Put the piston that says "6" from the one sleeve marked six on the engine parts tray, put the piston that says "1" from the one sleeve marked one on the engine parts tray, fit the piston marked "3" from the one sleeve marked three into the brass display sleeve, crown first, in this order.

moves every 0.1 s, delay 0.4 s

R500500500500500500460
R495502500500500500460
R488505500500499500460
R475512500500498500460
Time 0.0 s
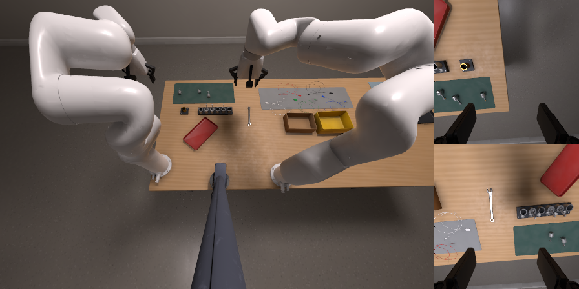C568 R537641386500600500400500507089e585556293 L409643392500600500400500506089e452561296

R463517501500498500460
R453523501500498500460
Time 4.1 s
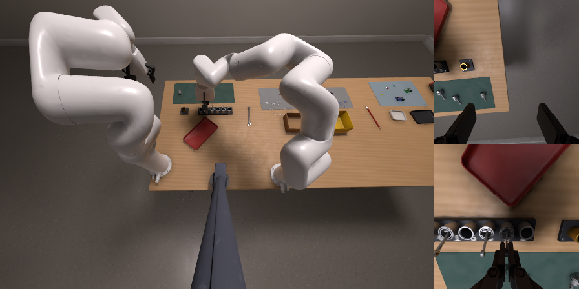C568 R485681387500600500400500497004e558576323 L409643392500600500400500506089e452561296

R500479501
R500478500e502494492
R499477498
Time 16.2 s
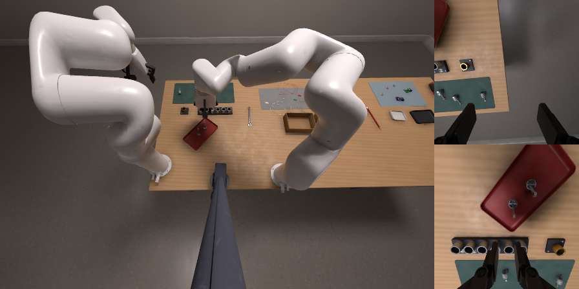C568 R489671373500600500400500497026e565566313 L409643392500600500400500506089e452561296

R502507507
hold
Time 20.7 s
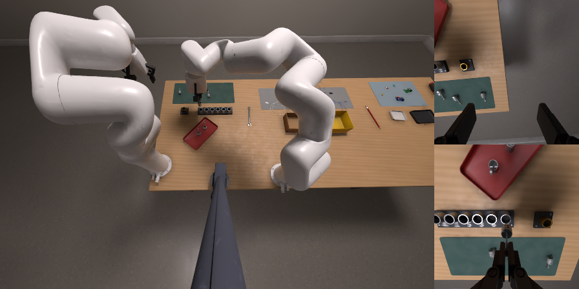C568 R470667388500600500400500497004e551580323 L409643392500600500400500506089e452561296

R478511502
R487510502
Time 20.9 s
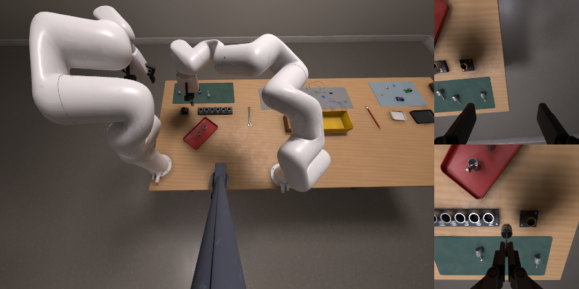C568 R460667388500600499400500497004e545588326 L409643392500600500400500506089e452561296

R494509501
R497507500
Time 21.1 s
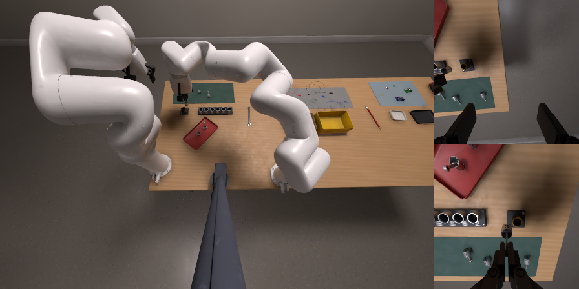C568 R453669388501600500400501497004e539596327 L409643392500600500400500506089e452561296

R499504501
hold
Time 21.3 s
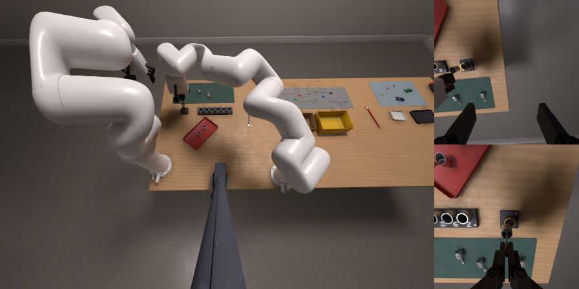C569 R450671389500600500400500497004e537600327 L409643392500600500400500506089e452561296

hold
hold
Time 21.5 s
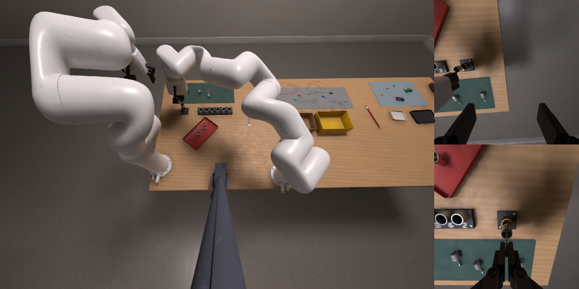C568 R449673389500600500400500497004e537601327 L409643392500600500400500506089e452561296

hold
hold
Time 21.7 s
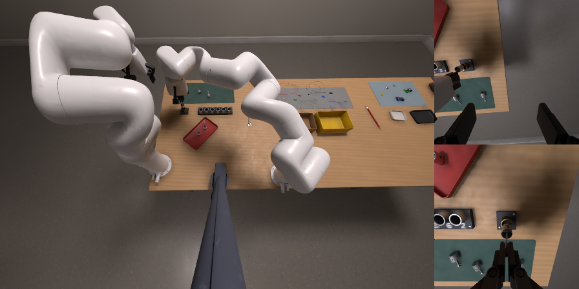C568 R449673389500600500400500497004e536602328 L409643392500600500400500506089e452561296

R500504500
R500507499
R500510499
R500509500
R500507501
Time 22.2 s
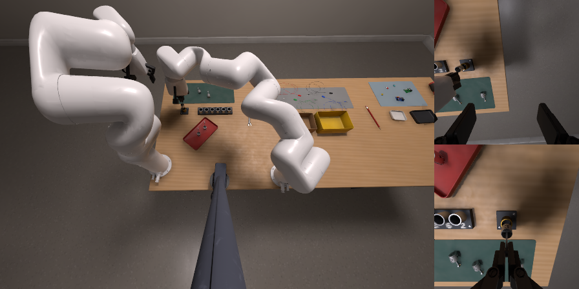C568 R449673389500600500400500497004e537602328 L409643392500600500400500506089e452561296

R500506500
R500505500
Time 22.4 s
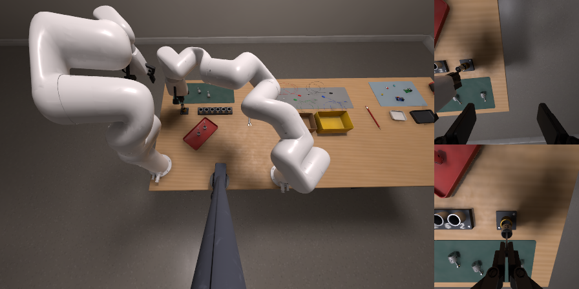C568 R449675389500600500400500497004e536602328 L409643392500600500400500506089e452561296

R500503500
R500503500
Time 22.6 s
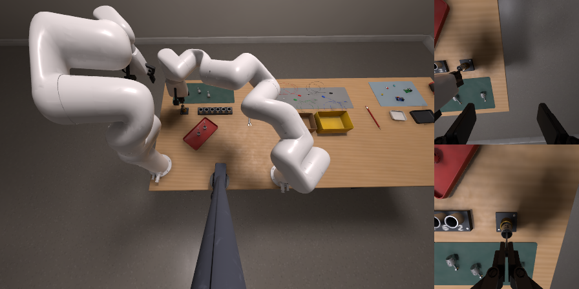C568 R449677389500600500400500497004e536603328 L409643392500600500400500506089e452561296

hold
hold
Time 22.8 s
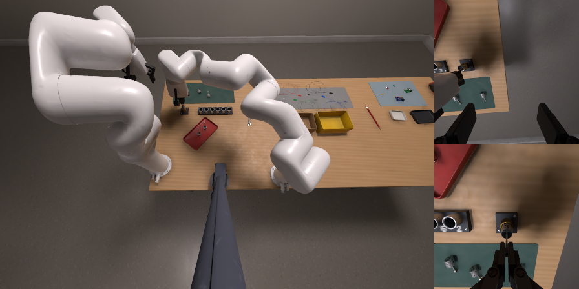C568 R449678389500600500400500497004e536603328 L409643392500600500400500506089e452561296

hold
hold
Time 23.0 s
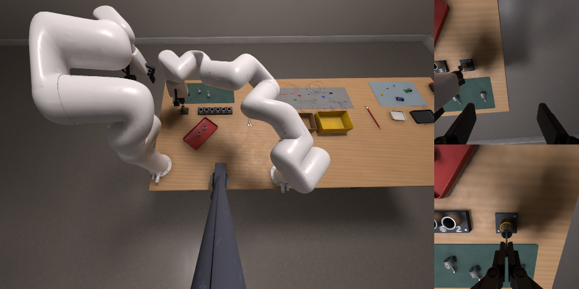C568 R449678389500600500400500497004e536603328 L409643392500600500400500506089e452561296

hold
hold
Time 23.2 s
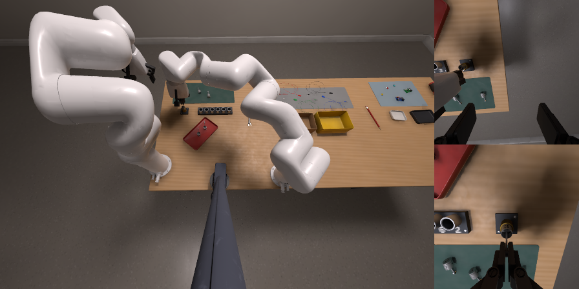C568 R449679389500600500400500497004e536603328 L409643392500600500400500506089e452561296

R500503500
R500506500
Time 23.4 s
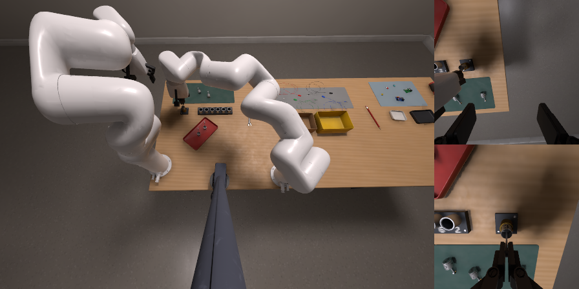C568 R449678389500600500400500497004e536603328 L409643392500600500400500506089e452561296

R500510500
R500510500
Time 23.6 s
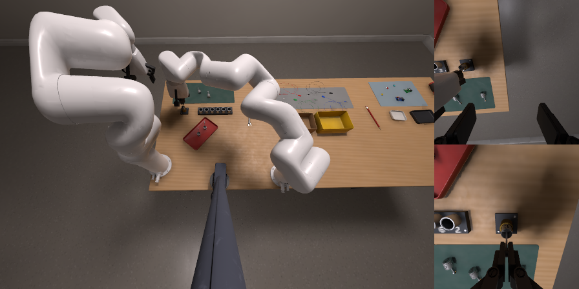C568 R449678389500600500400500497004e536603328 L409643392500600500400500506089e452561296

R500508500
R500506500500500500520
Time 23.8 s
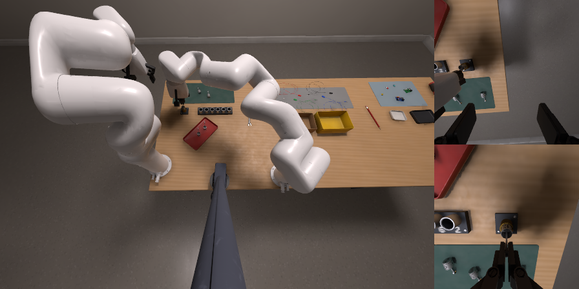C568 R449679389500600500400500497004e536603328 L409643392500600500400500506089e452561296

hold
hold
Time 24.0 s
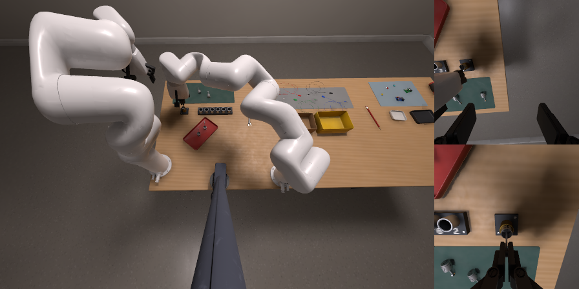C568 R449681389500600500400500497004e536604328 L409643392500600500400500506089e452561296

hold
hold
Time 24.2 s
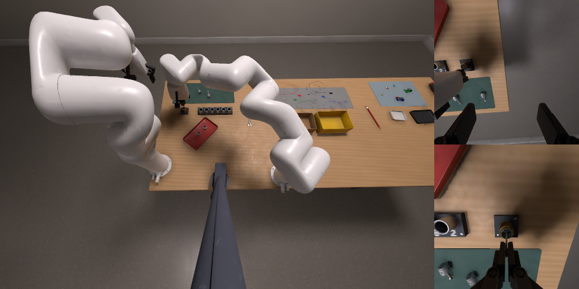C568 R449682389500600500400500497004e536604328 L409643392500600500400500506089e452561296

hold
hold
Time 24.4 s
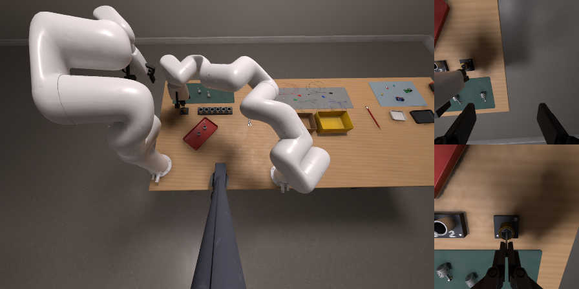C568 R449683389500600500400500497008e536604328 L409643392500600500400500506089e452561296

hold
R500491500500500500540
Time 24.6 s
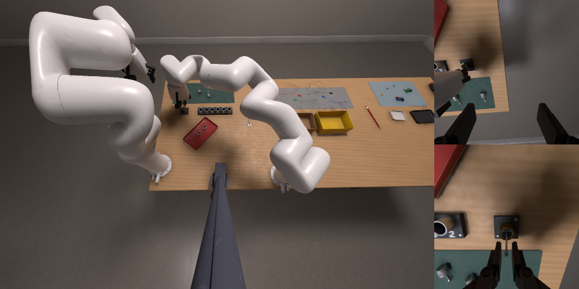C568 R449683389500600500400500497024e536604328 L409643392500600500400500506089e452561296

R501481500500500500540
R503465498500500501540
R509457493500500500540
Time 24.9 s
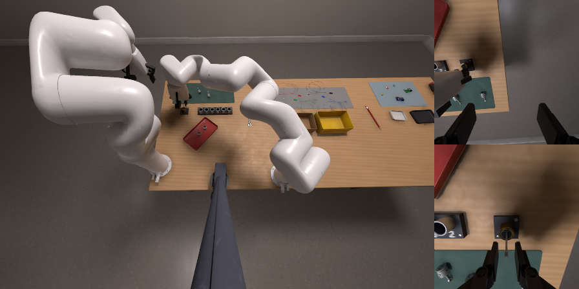C568 R449683389500600500400500497026e536604328 L409643392500600500400500506089e452561296

R520458485500500500540
R527464478500500500540
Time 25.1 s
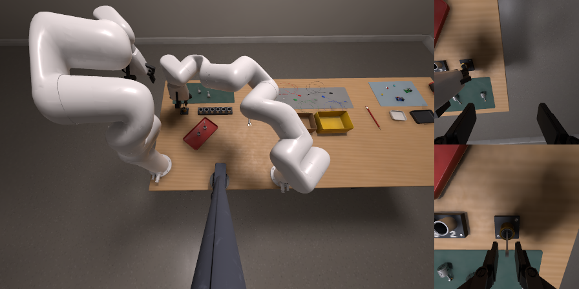C569 R450680388500600500400500497031e536603328 L409643392500600500400500506089e452561296

R528476479500500499533
R521485484
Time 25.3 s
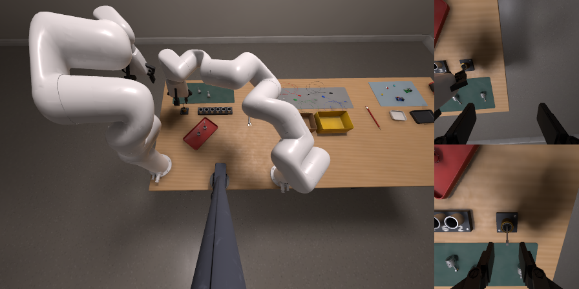C569 R451672388500600500400500497047e539598327 L409643392500600500400500506089e452561296

R510493490
hold
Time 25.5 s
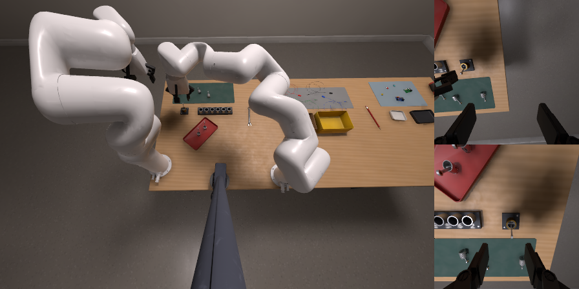C568 R456665384499600501400500497065e544588324 L409643392500600500400500506089e452561296

R500499500499500500500
hold
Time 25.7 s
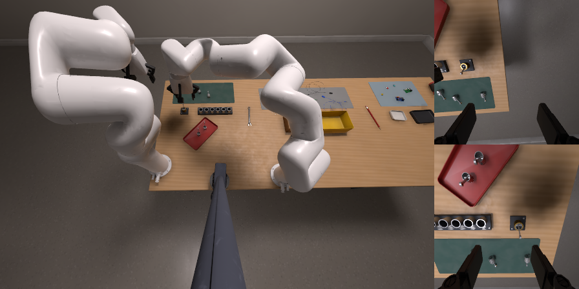C568 R460661380500600501400500497082e548581321 L409643392500600500400500506089e452561296

hold
hold
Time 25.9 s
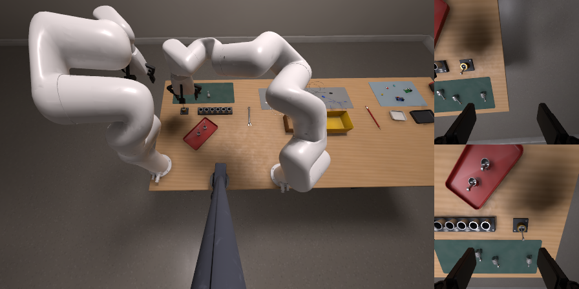C568 R462660380500600501400500497089e549580321 L409643392500600500400500506089e452561296

R500501500
hold
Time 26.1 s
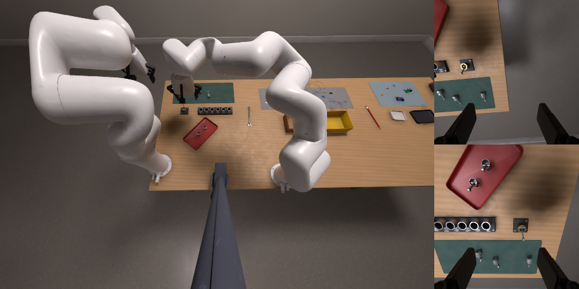C568 R461660380500600500400500497089e549580321 L409643392500600500400500506089e452561296

hold
hold
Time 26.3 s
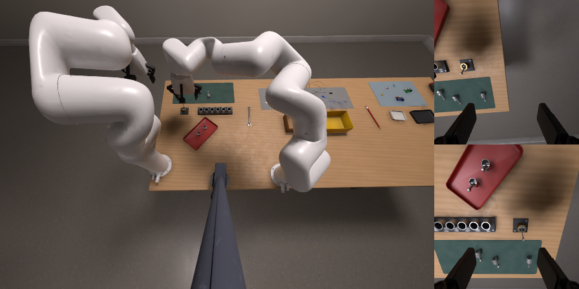C568 R461660380500600500400500497089e549580321 L409643392500600500400500506089e452561296

hold
hold
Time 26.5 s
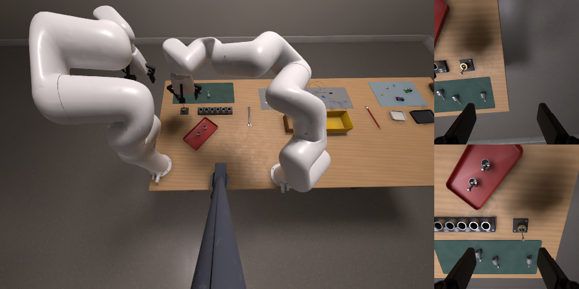C568 R461661380500600500400500497089e549580321 L409643392500600500400500506089e452561296

hold
hold
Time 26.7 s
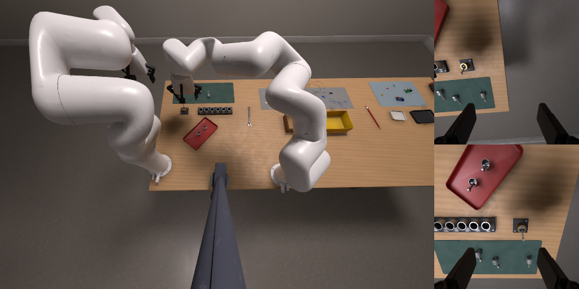C568 R461661380500600500400500497089e549580321 L409643392500600500400500506089e452561296

hold
hold
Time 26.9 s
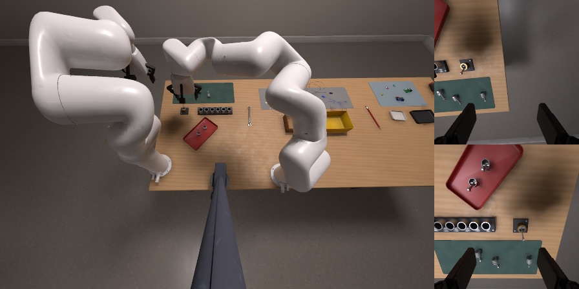C568 R461661380500600500400500497089e549580321 L409643392500600500400500506089e452561296

done
